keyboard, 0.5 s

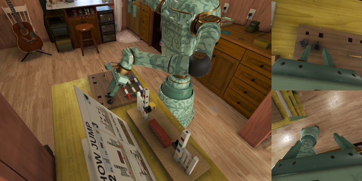R -31 273 1147, 0 100 0, -32 0 95, 110. L -129 506 584, -50 85 -16, -31 0 95, 41. Base. Camera 559, 0 65 76, 100 1 0

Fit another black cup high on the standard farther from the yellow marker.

L> a8 f13 s3
